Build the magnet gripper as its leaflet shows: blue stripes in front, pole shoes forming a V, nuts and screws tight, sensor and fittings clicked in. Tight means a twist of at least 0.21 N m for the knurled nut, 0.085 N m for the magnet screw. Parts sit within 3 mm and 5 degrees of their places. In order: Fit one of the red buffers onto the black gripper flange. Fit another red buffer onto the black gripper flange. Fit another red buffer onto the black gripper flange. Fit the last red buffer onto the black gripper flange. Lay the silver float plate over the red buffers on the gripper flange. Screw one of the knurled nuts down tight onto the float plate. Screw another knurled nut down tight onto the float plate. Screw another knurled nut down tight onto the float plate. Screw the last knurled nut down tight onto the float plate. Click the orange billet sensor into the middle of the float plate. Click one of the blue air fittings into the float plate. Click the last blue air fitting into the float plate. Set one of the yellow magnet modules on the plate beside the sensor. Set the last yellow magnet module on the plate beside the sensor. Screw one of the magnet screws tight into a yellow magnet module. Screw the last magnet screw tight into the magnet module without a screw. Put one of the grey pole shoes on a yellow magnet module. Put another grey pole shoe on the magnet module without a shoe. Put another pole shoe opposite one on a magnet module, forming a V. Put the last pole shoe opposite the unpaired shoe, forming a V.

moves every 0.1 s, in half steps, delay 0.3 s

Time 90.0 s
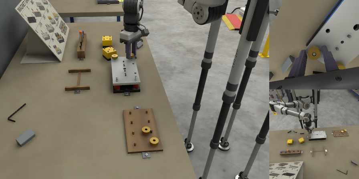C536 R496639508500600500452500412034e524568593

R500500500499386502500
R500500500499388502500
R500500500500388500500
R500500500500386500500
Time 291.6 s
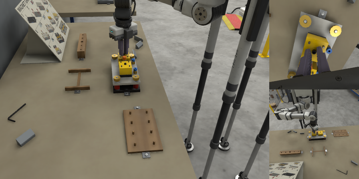C536 R488629494500600500574500567014e509582580

R500498500500384500500
R500500500500384500500
R500500500500390500500
R500502500500428500500
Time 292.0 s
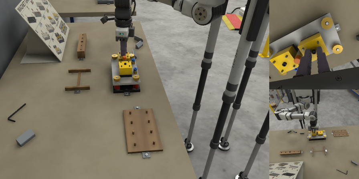C536 R488629494500600500513500599014e508582580

R500500500500470500500
hold
R500500500500500500486
hold
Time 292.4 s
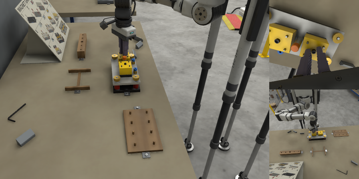C536 R488629494500600500438500578014e508585580

hold
hold
hold
hold
R499500502500508500500
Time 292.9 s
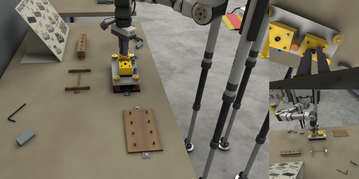C536 R488629494500600500436500577009e508586580

R499500502500546500500
R499500502500586500500
R499500502500610500500
R499500502500616500500
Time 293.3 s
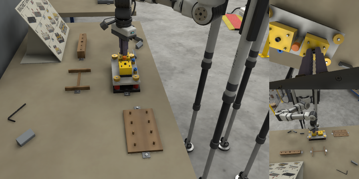C536 R488629494500600500439500579008e508585580

R499500502500618500500
R499500502500618500500
R499502502500618500500
R499502502501618498500
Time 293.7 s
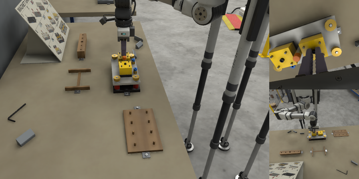C536 R488629494500600500508500600008e509582581

R499502502501618498500
R499502502500618500500
R499502502500618500500
R499502502500618500500
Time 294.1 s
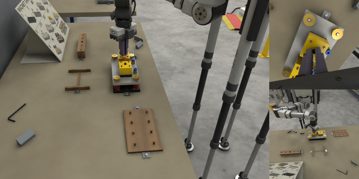C536 R488629494500600500571500571008e510576581

R499502502500616500500
R499502502502616501500
R499502502503618500500e507470498
R499502502501618498500
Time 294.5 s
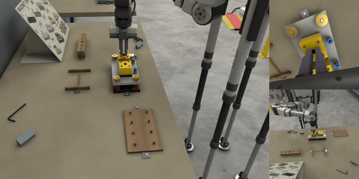C536 R488629494500600500599500488008e511570581

R499502502500618500500
R499502502500616500500e503494500
R499502502502616501500e500500500
R499502502500616500500
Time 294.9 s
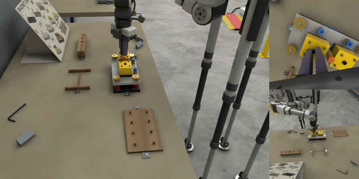C536 R488629494500600500560500420008e513564580

R499502502500616500500e502498501
R499502502501616498500e498502499
R499502502501616498500e500498500
R500502500500616500500e499504502
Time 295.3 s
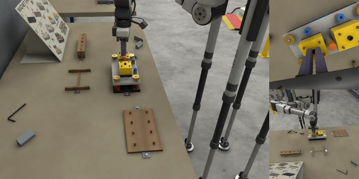C536 R488629494500600500494500400008e514561580

R499502502502616501500e500500500
R499502502500610500510
R499502502500572500506
R499502502500530500500
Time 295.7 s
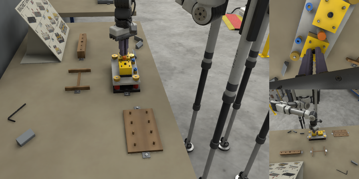C536 R488629494500600500418500443008e513562580

hold
hold
hold
hold
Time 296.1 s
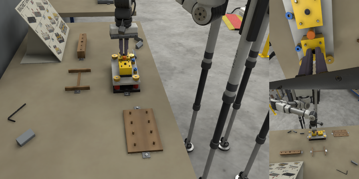C536 R488629494500600500402500482011e514559579

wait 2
R501500498500456500500
R501500498500410500500
R500500500500386500500
R500500500500384500500
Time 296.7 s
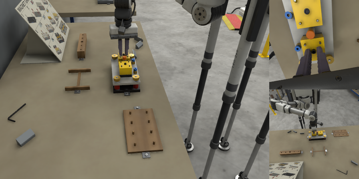C536 R488629494500600500402500481014e514559579

R500500500500384500500e487540503
R500500500500384500500
R500500500500384500500
R500500500502384501500
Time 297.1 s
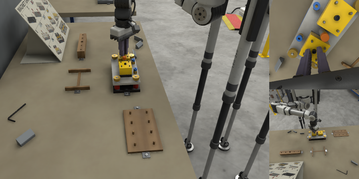C536 R488629494500600500444500417014e513565580

R501500498500384500500
R500500500500384500500
R500500500499384502500
R500500500499382502500e494534501
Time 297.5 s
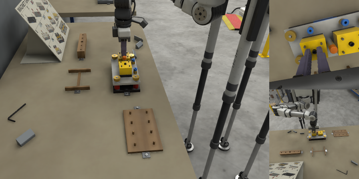C536 R488629494500600501520501402014e511572581

R500500500500382500500
R498500499500384500500
R500500500500384500500
R500500500500384500500
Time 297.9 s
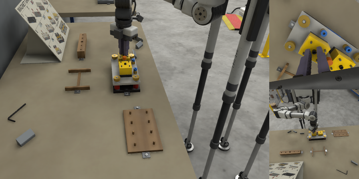C536 R488629494500600500585500447014e510578581

R500500500500384500500
R500500500500384500500e498502496
R500500500500384500500e501488498
R500498500500384500500
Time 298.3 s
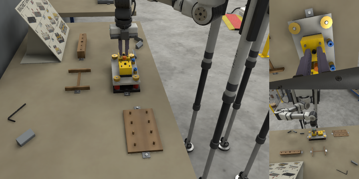C536 R488629494500600500597500525014e509583581

R500498500500384500500
R500500500500384500500
R500500500500384500500e502490501
R501500498500384500500e503480503
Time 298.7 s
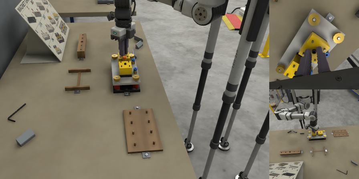C536 R488629494500600500549500587014e508582580

R500500500500384500500
R500500500500390500500
R500500500500428500500
R501500498500470500500
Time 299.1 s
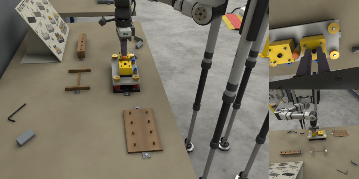C536 R488629494500600500472500596014e508582580

hold
R500500500500500500486
hold
hold
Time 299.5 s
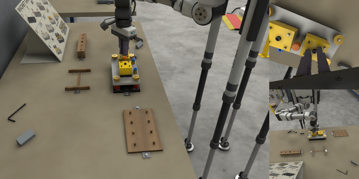C536 R488629494500600500435500576014e508584580

hold
hold
hold
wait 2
R500500500500544500500
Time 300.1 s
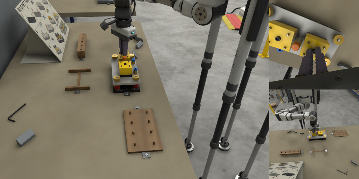C536 R488629494500600500435500576008e508584580

R500500500500588500500
R500500500500612500500
R500500500500612500500
R500500500500612500500
R500500500500614500500
